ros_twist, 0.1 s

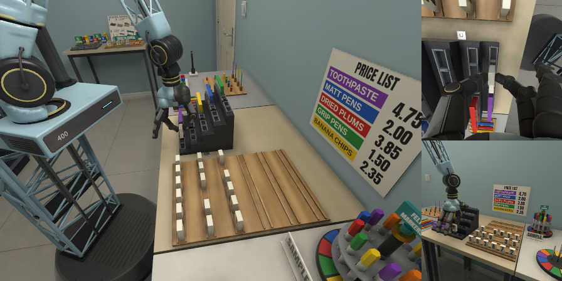R 440 194 91, 2 2 -100, -91 -41 -3, 9, tips 0 -18 175, 30 97 176, 0 14 178, -30 95 176. Base. Camera 748 -404 525, -23 76 -61, 96 27 -3

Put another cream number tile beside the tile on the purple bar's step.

twist: {linear: {x: 0.001, y: -0.001, z: -0.044}, angular: {x: 0.03, y: -0.06, z: 0.00}}
gripper: {position: 0.000}
thumb: {thumb_x: 0.000, thumb_y: 0.000, thumb_z: 0.000}
index: {index_x: 0.000, index_y: 0.000, index_z: 0.000}
middle: {middle_x: 0.000, middle_y: 0.000, middle_z: 0.000}
ring: {ring_x: 0.000, ring_y: 0.000, ring_z: 0.000}
cmd_vel: {linear: {x: 0.000, y: 0.000}, angular: {z: 0.00}}
